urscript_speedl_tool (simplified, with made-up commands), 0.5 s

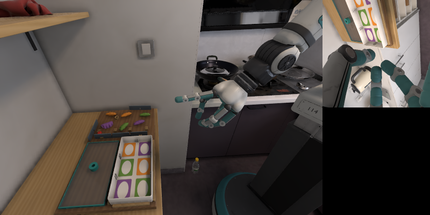R 123 316 364, -64 77 -4, 31 21 -93, 15, tips 0 -16 146, 113 -37 129, 9 13 146, -9 13 146, -111 -36 131. Base. Camera 598, -2 59 81, 100 3 0

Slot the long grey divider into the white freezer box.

speedl(in_tool([0.055, 0.020, 0.070, 0.00, 0.00, 0.00]), a=5)
rq_move(230)
set_thumb([0.000, 0.000, 0.000])
set_index([0.000, 0.000, 0.000])
set_middle([0.000, 0.000, 0.000])
set_ring([0.000, 0.000, 0.000])
set_little([0.000, 0.000, 0.000])
set_base([0.000, 0.000, 0.000])
